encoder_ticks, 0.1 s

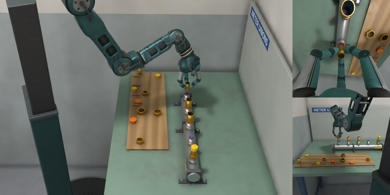R joints -3 20 92 -29 -84 -136, 536 -30 974, 0 0 -100, -71 71 0, 15, tips 0 -16 152, 14 8 152, -14 8 152. Torso joints 811. Base. Camera -158 -1288 1960, 29 75 -60, 93 -36 0
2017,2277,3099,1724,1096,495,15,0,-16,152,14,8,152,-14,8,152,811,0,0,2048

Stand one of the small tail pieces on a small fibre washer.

2017,2276,3093,1723,1102,499,1,0,-7,147,1,1,146,-3,1,146,811,0,0,2048
